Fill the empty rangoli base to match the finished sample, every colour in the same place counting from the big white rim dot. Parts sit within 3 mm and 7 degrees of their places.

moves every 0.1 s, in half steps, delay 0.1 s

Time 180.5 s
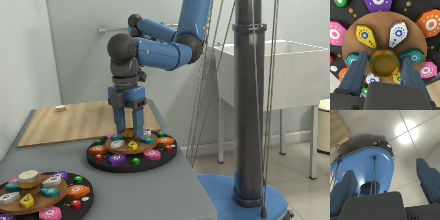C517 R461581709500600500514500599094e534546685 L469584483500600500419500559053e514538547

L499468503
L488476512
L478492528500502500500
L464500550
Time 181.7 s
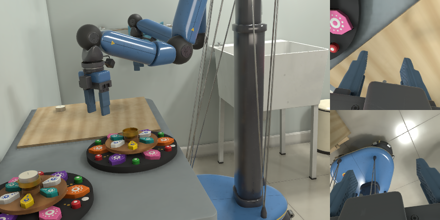C517 R461581709500600500514500599094e534546685 L437580527500600499422501562053e506540563

L424498601
L422498602502502499500
L423500603502504499500
L425500603501504502500
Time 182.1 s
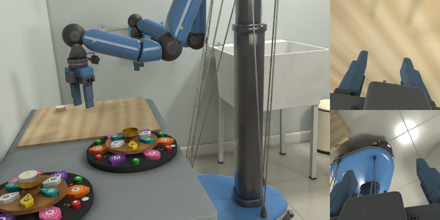C517 R461581709500600500514500599094e534546685 L421580549501600500424501564053e496536568

L424498601
L424498601501502502500
L424500601501504502500
L429514596
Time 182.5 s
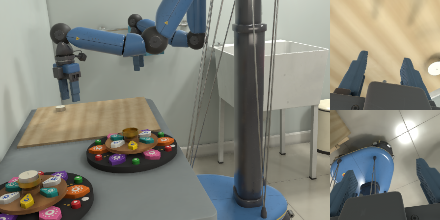C517 R461581709500600500514500599094e534546685 L404580572500600499425501566053e484530575

L435528587
L448532572503502501500
L458530556
L470524534501502502500
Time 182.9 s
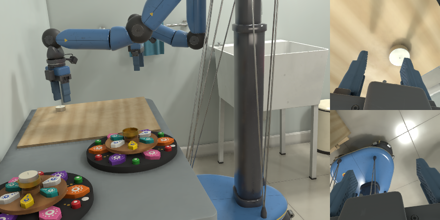C517 R461581709500600500514500599094e534546685 L393587588501600500426501567053e472520582

L483516519
L493508508
hold
hold
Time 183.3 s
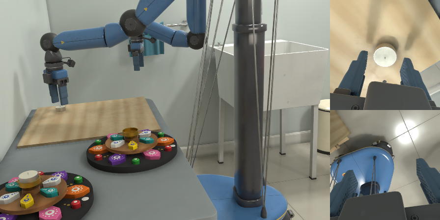C517 R461581709500600500514500599094e534546685 L390589591500600500426500567053e469517584

L499512498
L497522499
L497522499
L500516500
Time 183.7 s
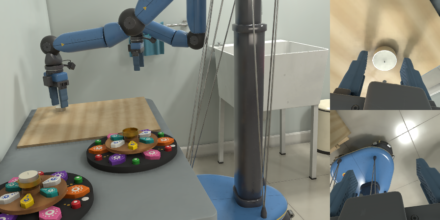C517 R461581709500600500514500599094e534546685 L390593591500600500426500567053e467515584

hold
L500500500
hold
hold
L500500500500500500475
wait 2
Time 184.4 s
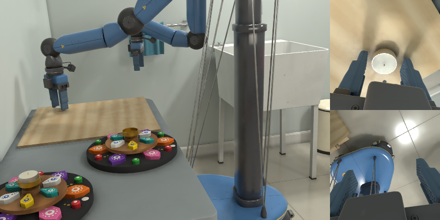C517 R461581709500600500514500599094e534546685 L390594591500600500426500567053e467515584

hold
hold
hold
L502490499
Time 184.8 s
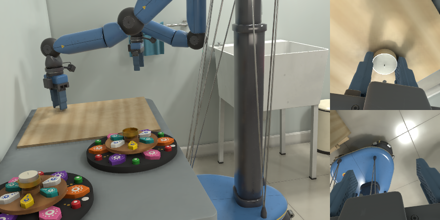C517 R461581709500600500514500599094e534546685 L390594591500600500426500567036e467515584

L500470500
L505454493500500500490
L515448480
L529450459
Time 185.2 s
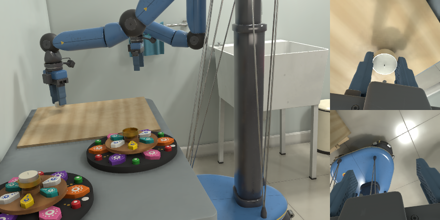C517 R461581709500600500514500599094e534546685 L391587590500600500426500567036e471519583

L546452438
L559464420
L570484406
L576498399
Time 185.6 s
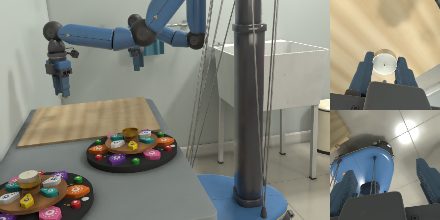C517 R461581709500600500514500599094e534546685 L401577575499600500426499567036e483529575

L579502396
L579500396
L579502396
L576502395
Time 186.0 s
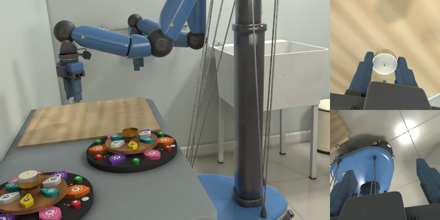C517 R461581709500600500514500599094e534546685 L418577553499600501426499567036e496536568

L576500395
L577500397
L577502397
L577500397
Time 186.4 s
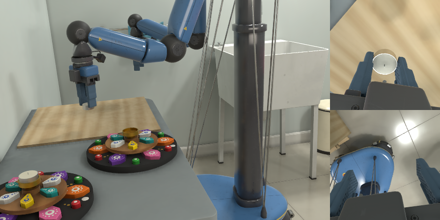C517 R461581709500600500514500599094e534546685 L434577530500600501426499567036e505539562

L577500397
L576500395
L576502395
L574500400
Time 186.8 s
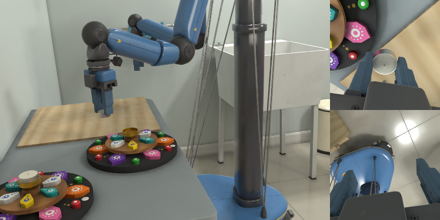C517 R461581709500600500514500599094e534546685 L451577508500600501426499567036e511539556

L570500406
L560500418
L548500433
L535500452
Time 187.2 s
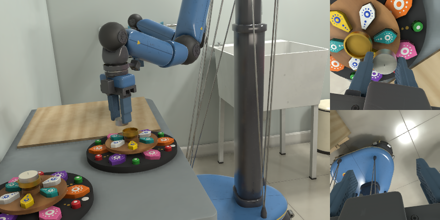C517 R461581709500600500514500599094e534546685 L465578489500600501426499567036e513538549

L521500470
L513500485
hold
L502498499
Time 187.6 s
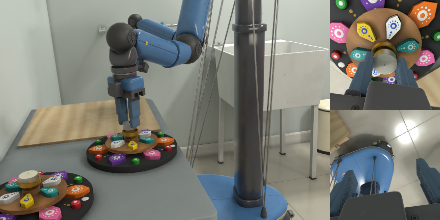C517 R461581709500600500514500599094e534546685 L469578483500600500426500567036e514537547

hold
hold
L497506499
L497510499
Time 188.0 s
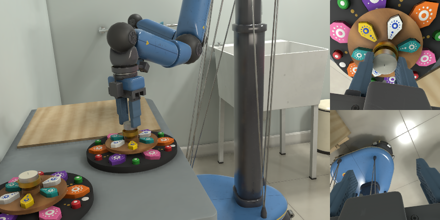C517 R461581709500600500514500599094e534546685 L469578483500600500426500567036e514537547

L497512499
L500514500
hold
hold
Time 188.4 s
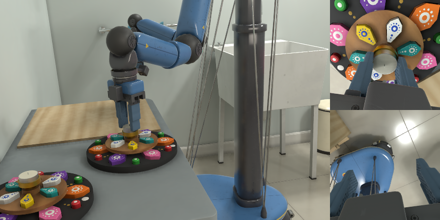C517 R461581709500600500514500599094e534546685 L469581483500600500426500567036e514538547

L500500500
hold
L500500500500500500534
hold
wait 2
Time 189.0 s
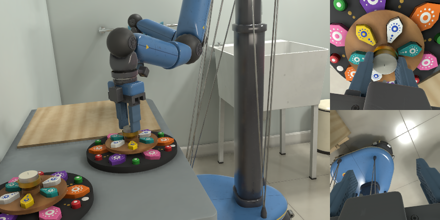C517 R461581709500600500514500599094e534546685 L469581483500600500426500567042e514538547

hold
hold
L500496500
L500484500
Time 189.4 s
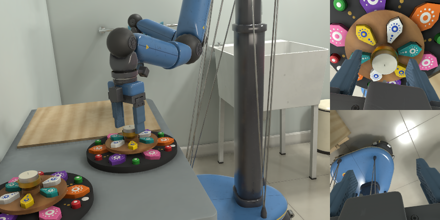C517 R461581709500600500514500599094e534546685 L469581483500600500426500567070e514537547

L501472502
L508472512
L519482526
L533496546
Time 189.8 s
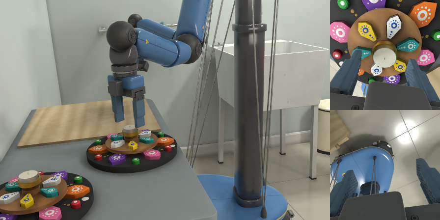C517 R461581709500600500514500599094e534546685 L470576484500600500426500567070e515538549

L545506565
L552514575
L554518576
L547516566
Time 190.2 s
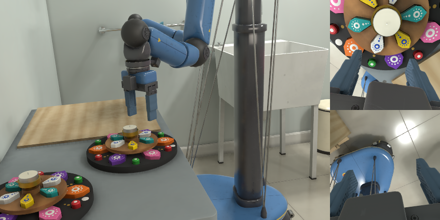C517 R461581709500600500514500599094e534546685 L480577499500600500426500567070e525544563

L536512552
L523508533
L514504520
hold
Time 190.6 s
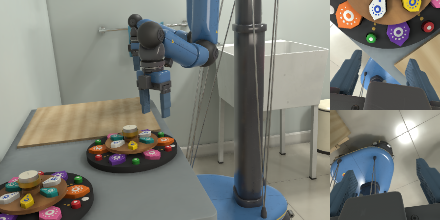C517 R461581709500600500514500599094e534546685 L487580509500600500426500567070e531545572

L501500502
hold
hold
R500496500 L500496500
R500484500e500486500 L500484500e500486500
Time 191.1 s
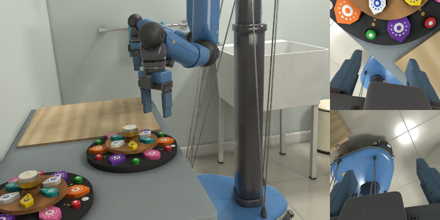C517 R461581709500600500514500599094e534546685 L487579509500600500426500567070e531545572

R500470500e502468499 L500468500e500468500
R500456500e500458500 L500456500e500458500
R503448501e498458501 L502448499e499458498
R500452500e498460501 L502452499e499458498
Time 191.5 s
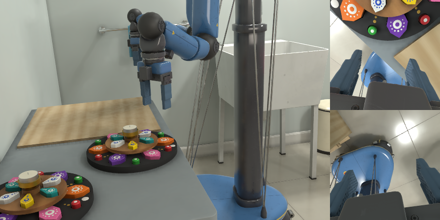C517 R461572709500600500514500599094e533538685 L488570509500600500426500567070e531537571

R500456500e500460500 L500458500e500460500
R500462500e500460500 L498462501e500460500
R500460500e500460500 L500458500e500460500
R500460500e500460500 L500458500e500460500
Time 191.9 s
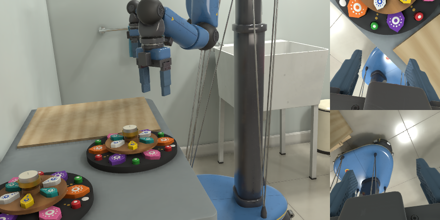C517 R461563709500600500514500599094e533529685 L487561509500600500426500567070e531528571

R500460500e500460500 L500462500e501460502
R500468500e504460498 L500470500e502460504
R500484500e504470498 L500484500e503470505
hold
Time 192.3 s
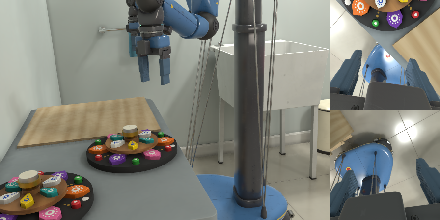C517 R461556709500600500514500599094e534521685 L487555509500600500426500567070e531520572

hold
hold
hold
hold
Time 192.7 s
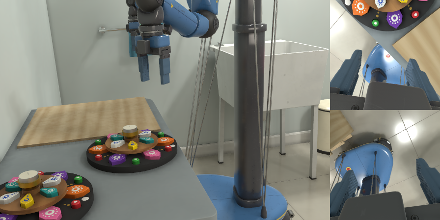C517 R461556709500600500514500599094e534521685 L487555509500600500426500567070e531520572

hold
hold
hold
hold
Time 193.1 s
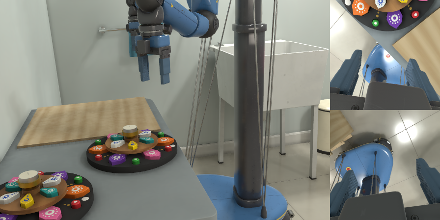C517 R461556709500600500514500599094e534521685 L487555509500600500426500567070e531520572

hold
hold
hold
hold
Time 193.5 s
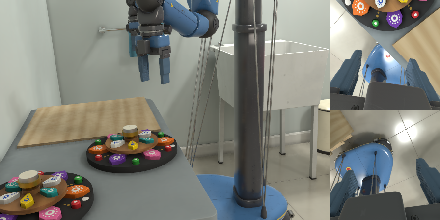C517 R461556709500600500514500599094e534521685 L487555509500600500426500567070e531520572

done
